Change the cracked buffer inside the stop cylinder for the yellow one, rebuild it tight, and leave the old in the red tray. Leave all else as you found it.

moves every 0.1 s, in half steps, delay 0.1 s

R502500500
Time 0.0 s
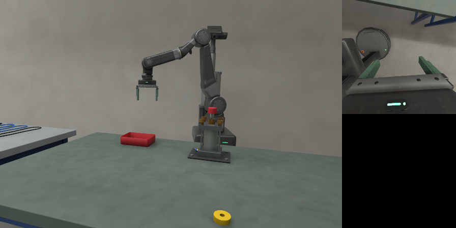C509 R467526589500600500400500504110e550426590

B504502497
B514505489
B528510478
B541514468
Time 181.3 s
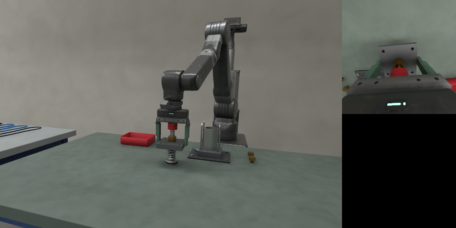C509 R507555441500600500403500525096e556440497

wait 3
R502488502
R502476502
R502466502
R500460502
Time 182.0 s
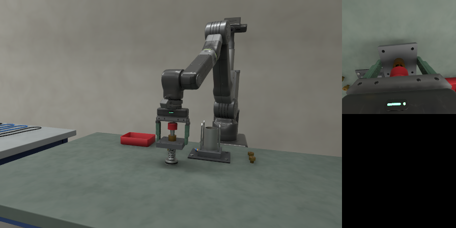C509 R507552442500600501403500525096e557439498

R500450500498502502500
R502440502
R507414505500500500500
R514386508
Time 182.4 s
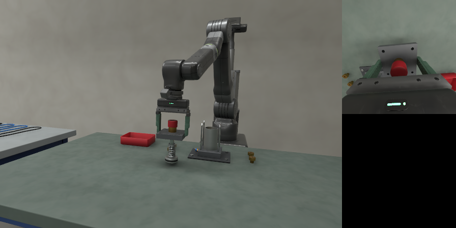C509 R508539442500600500403500526096e560436504

R525372514
R541376523
R563390538
R581408547500502500500
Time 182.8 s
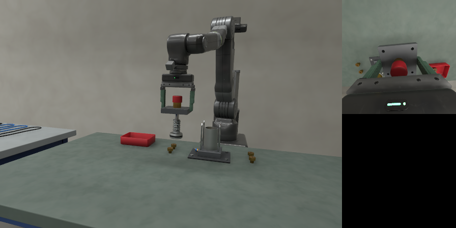C509 R514517445500600500403500526096e569428518

R597434558
R606458563
R611478566
R604496563
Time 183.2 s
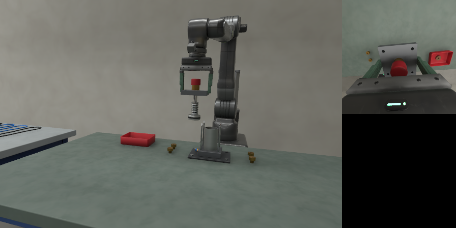C509 R534506458500600500404500527096e581423538

R577522548
R548540528
R520544511
R507536503
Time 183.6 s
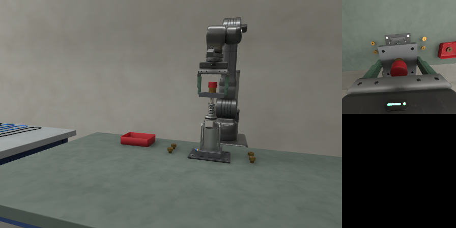C509 R548512467500600500404500527096e584422546

R500518502
hold
R500494502
hold
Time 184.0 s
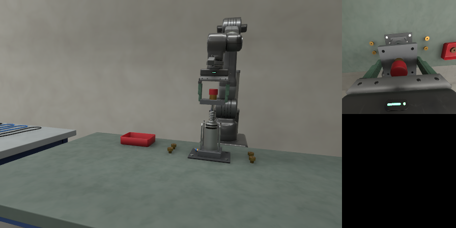C509 R549516467500600500404500527096e584422545

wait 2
R502496500500502500500
R502500500
R500504500
R500506502
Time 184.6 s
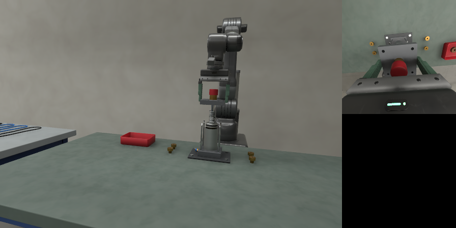C509 R549517467500600500404500528096e584422544

R500504502
R500504502
R500504502
R500504502
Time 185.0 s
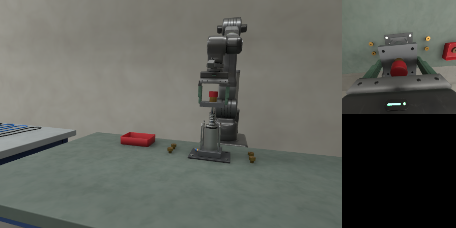C509 R549519467500600500404500528096e583422543

hold
hold
hold
R500510500
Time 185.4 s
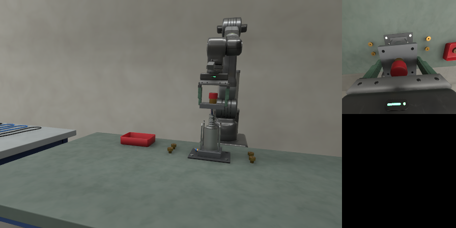C509 R549520467500600501404500528096e583422543

R500528500
R502542502
R502544502
R500542502
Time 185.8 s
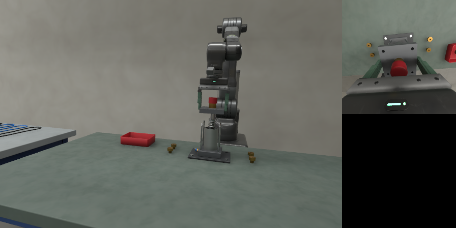C509 R549529467500600501404500528096e582423539

R500534502
R500518502
hold
hold
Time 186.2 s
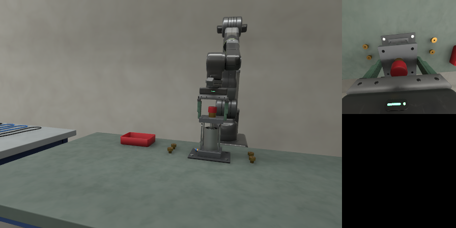C509 R549535467500600500404500528096e581423535

hold
hold
R500498502
R500504502
R500506502
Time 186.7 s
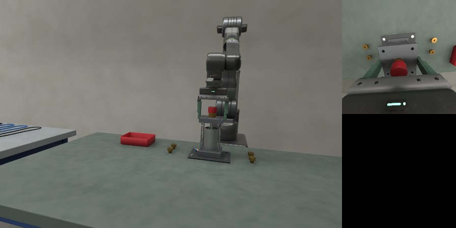C509 R549535467500600500404500528096e581423535

R502506502
R502508502
R500508500
R500510500
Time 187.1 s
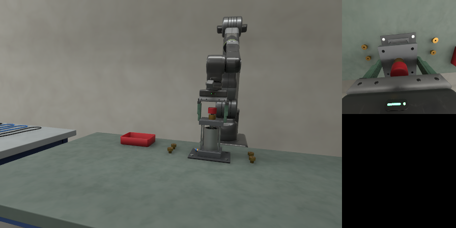C509 R549537467500600500404500528096e581424533

R500510502
R500508502
R500506502
R500508502
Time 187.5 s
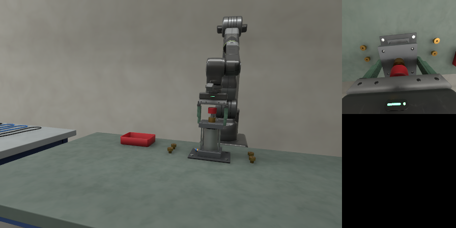C509 R549540467500600500404500528096e581424531

R500508502
R500508502
R500508502
R500496500
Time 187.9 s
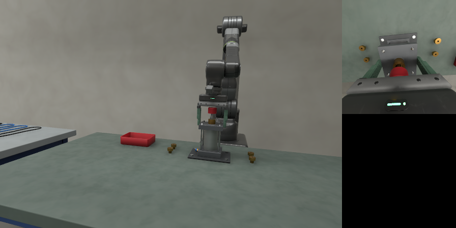C509 R549542467500600500404500528096e580424530

hold
hold
hold
hold
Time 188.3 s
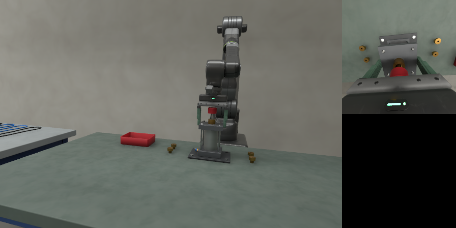C509 R549542467500600501404500528096e580424530

hold
R502496502500500500514
R502500502
R500500502498498500500
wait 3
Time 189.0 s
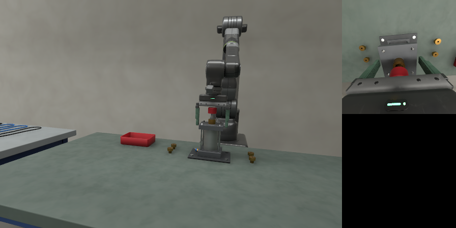C509 R549542467500600500404500527110e580424531

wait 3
R500482502500496500500
R502460502500492500500
R504428501500486500500
R510402500500480500460
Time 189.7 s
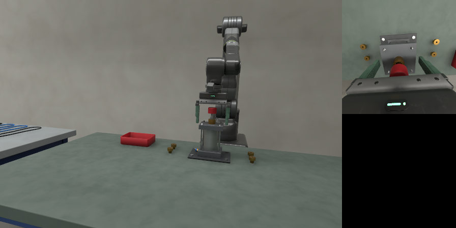C509 R549536467500600500403500523110e582423536

R528390499500472500460
R550400497500466500460
R576438495500464500500
R598484493502466500500
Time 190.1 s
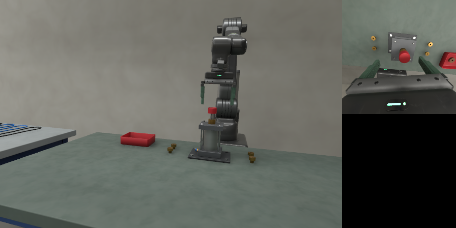C509 R557515467500600499400500501099e585422549

R608530491502470500460
R606562492500474498470
R592586494500474498500
R577602497500474498500
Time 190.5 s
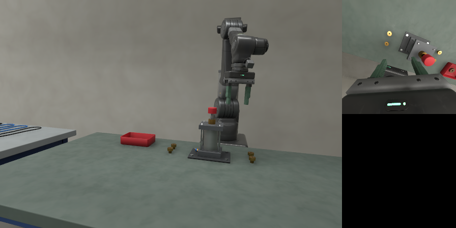C509 R581525465499600500403499477040e585422547

R560614498500474498500
R544622498500474498500
R528622499500476498500
R516612499500478498500
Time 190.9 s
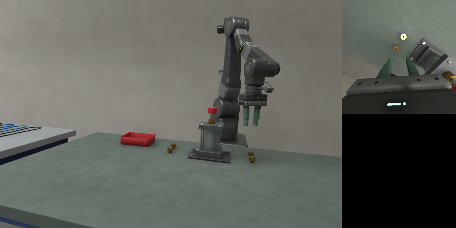C509 R591546465500600500408500461040e590424529

R506582501498484500500
R500552502498490500500
R498524502
hold
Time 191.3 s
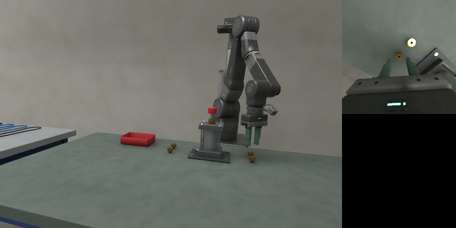C509 R592562465500600500413500451040e594428517

R500500502
hold
hold
hold
R498518502
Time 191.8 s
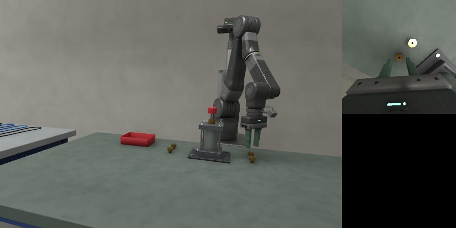C509 R592563465500600500413500451040e594428517

R498536502
R500544502
R500540502
R500524502
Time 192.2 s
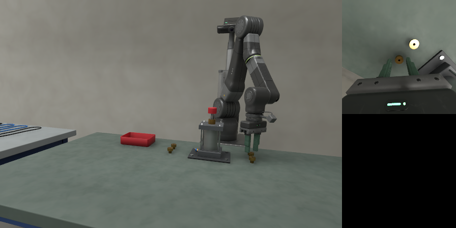C509 R592570465500600500413500451040e596431509

R498506500500500500460
R498498502500498500500
hold
R500500502500498500500
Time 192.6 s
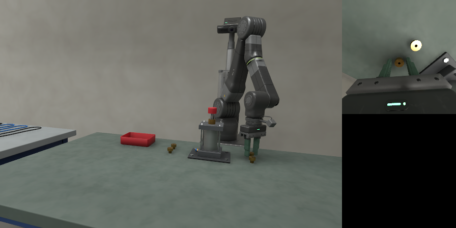C509 R592572465500600500413500451040e597431508

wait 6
R498500500
hold
hold
hold
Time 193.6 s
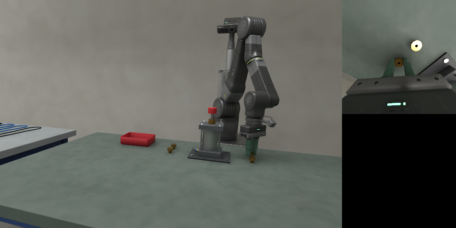C509 R592572465500600500413500450024e597431508

R498484500500488500500
R498466500500472500500
R496436503500446500500
R491408506500422500500
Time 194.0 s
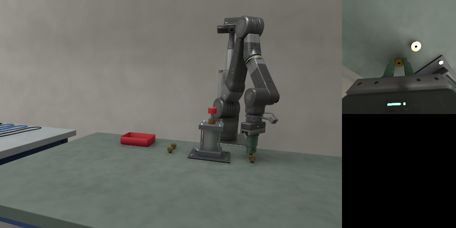C509 R591562465500600500432500427024e594428515

R475390508500402500500
R454390514500390500500
R430402520500388500500
R413416525500392500500
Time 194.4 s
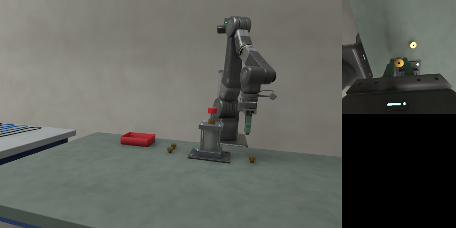C509 R582542468501600500494500400024e587423538

R405430525500396502500
R403440525500398502500
R421464522500408502500
R444494516500422502500
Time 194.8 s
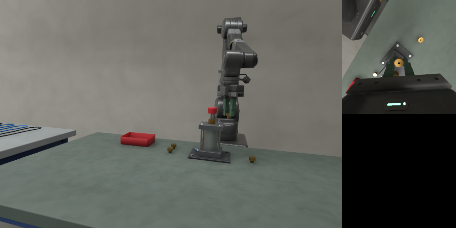C509 R563529472501600500563499422024e585422548

R469518507500442502500
R488528502500460502500
R498522500500478502500
R500510500500492500500
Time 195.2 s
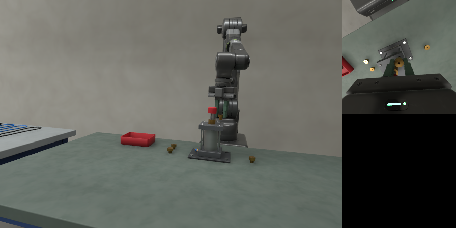C509 R559534473500600500584500446024e584422545

hold
hold
hold
R502500500
R502504500
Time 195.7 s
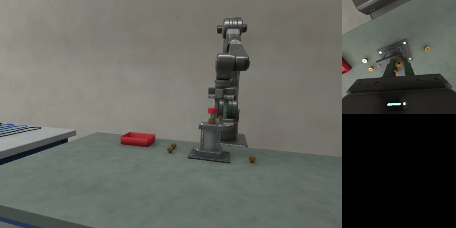C509 R559534473500600500584500446024e584422545

R502508500
R500510500
R500510500
R500508500
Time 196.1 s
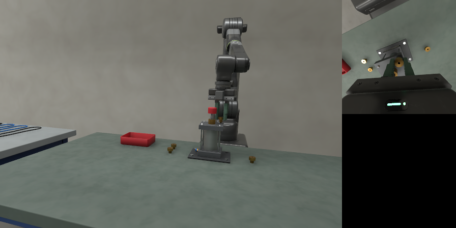C509 R560536473500600500584500446024e584422543

R500500500
hold
hold
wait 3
R500500500500550500500
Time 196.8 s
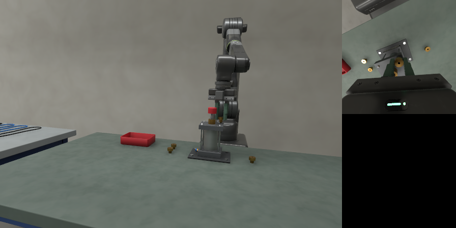C509 R560536473500600500584500446024e584422543

R500500500500600500500
R500500500500620500500
R500500500500620500500
R500500500500620500500
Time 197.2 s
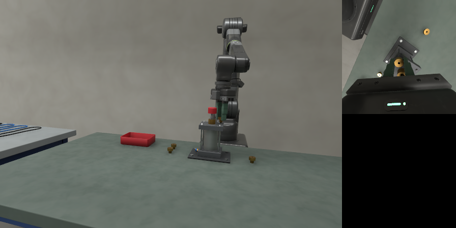C509 R560536473500600500520500402024e584422543

R500500500500622500500
R500500500500622500500
R500500500500622500500
R500500500500620500500
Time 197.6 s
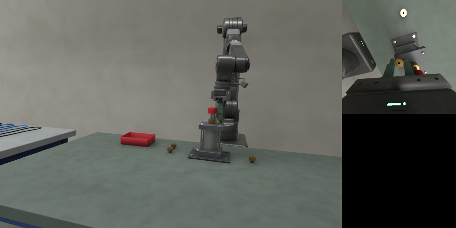C509 R560536473500600500436500423024e584422543

R500500500500620500500
R500500500500622500500
R500500500500622500500
R500500500500620500500
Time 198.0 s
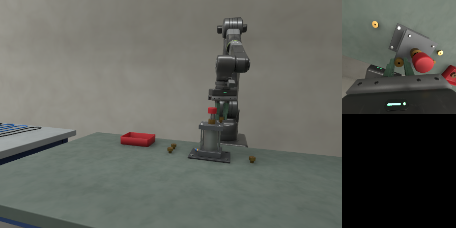C509 R560536473500600500400500502024e584422543

R500500500500620500500
R500500500500622500500
R500500500500622500500
R500500500500622500500
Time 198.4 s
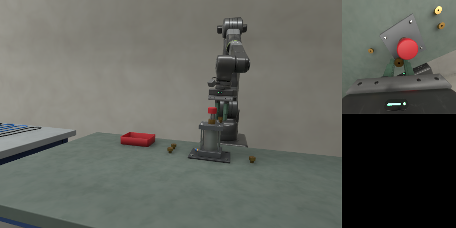C509 R560536473500600500439500580024e584422543

R500500500500622500500
R500500500500620500500
R500500500500620500500
R500500500500622500500
